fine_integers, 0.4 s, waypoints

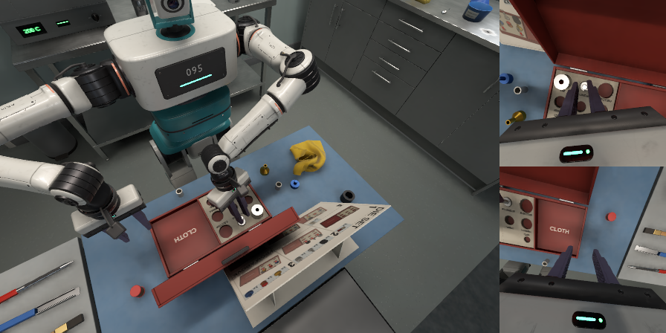R 370 -332 168, 0 0 -100, 0 -100 0, 50. L 463 -51 69, 33 10 -94, 29 -96 0, 22. Base. Camera 697 -199 783, -45 32 -83, 56 83 2
36996,-33223,16796,-31414,28,0,4998,46300,-5093,6908,-30156,-4403,-5289,2176,0,0,0

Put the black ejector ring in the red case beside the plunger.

36993,-33201,16807,-31403,36,-6,4998,46485,2602,8922,-30354,-3982,-4858,6175,0,3,2
